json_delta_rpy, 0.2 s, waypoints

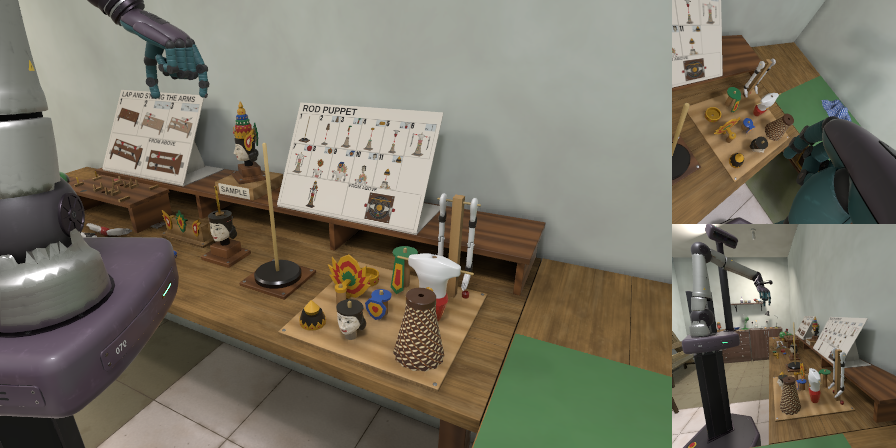R 88 395 474, 0 2 -100, 100 -2 0, 50, tips 15 1 124, 15 89 125, 6 43 75, -10 40 66, -21 39 60. Base. Camera 446 -421 592, -10 90 -42, 99 9 -4

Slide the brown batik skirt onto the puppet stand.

{"arm": {"position": {"x": 54.6, "y": -17.2, "z": -11.6}, "rotation": {"roll": 3.3, "pitch": -0.3, "yaw": -3.8}, "grip": 0.44, "thumb": {"thumb_x": 0.0, "thumb_y": 8.4, "thumb_z": 0.0}, "index": {"index_x": 0.5, "index_y": -10.6, "index_z": -0.5}, "middle": {"middle_x": 0.0, "middle_y": 0.0, "middle_z": -1.0}, "ring": {"ring_x": -0.1, "ring_y": 0.0, "ring_z": -1.0}, "little": {"little_x": 0.2, "little_y": 0.0, "little_z": -1.1}}}
